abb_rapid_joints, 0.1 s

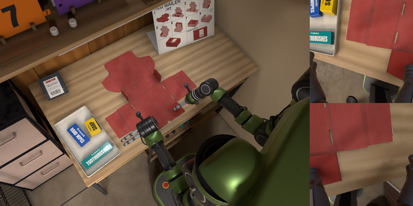R joints -7 -13 102 26 -73 89, 435 -167 848, 26 -23 -94, -5 -97 22, 126, tips 0 -104 127, 12 102 129, -12 102 129. L joints -6 -14 111 21 -80 93, 430 193 892, 24 30 -92, 9 -95 -28, 126, tips 0 103 127, 12 -102 129, -12 -102 129. Torso joints 745. Base. Camera 122 432 2094, 30 -31 -90, -59 -80 8
T_ROB_R: MoveAbsJ [-6.9,-12.8,102.3,26.2,-73.1,88.7], vmax, fine, tool0;
T_ROB_R: g_MoveTo 126.1;
T_ROB_R: Set_thumb [0.0,-103.8,126.5];
T_ROB_R: Set_index [11.5,101.9,128.8];
T_ROB_R: Set_middle [-11.5,101.9,128.8];
T_ROB_L: MoveAbsJ [-5.5,-14.1,111.0,21.4,-79.9,92.7], vmax, fine, tool0;
T_ROB_L: g_MoveTo 126.1;
T_ROB_L: Set_thumb [0.0,102.7,127.0];
T_ROB_L: Set_index [11.5,-101.9,128.8];
T_ROB_L: Set_middle [-11.5,-101.9,128.8];
Set_torso [745.4];
Set_base [0.0,0.0,0.0];

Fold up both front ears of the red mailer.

T_ROB_R: MoveAbsJ [-7.7,-12.6,101.9,24.3,-72.7,89.8], vmax, fine, tool0;
T_ROB_R: Set_thumb [0.0,-109.1,118.2];
T_ROB_R: Set_index [11.5,101.9,128.3];
T_ROB_R: Set_middle [-11.5,101.9,128.4];
T_ROB_L: MoveAbsJ [-7.6,-13.4,105.2,22.9,-74.6,92.4], vmax, fine, tool0;
T_ROB_L: Set_thumb [0.0,105.4,124.9];
T_ROB_L: Set_index [11.5,-102.5,128.7];
T_ROB_L: Set_middle [-11.5,-102.5,128.7];
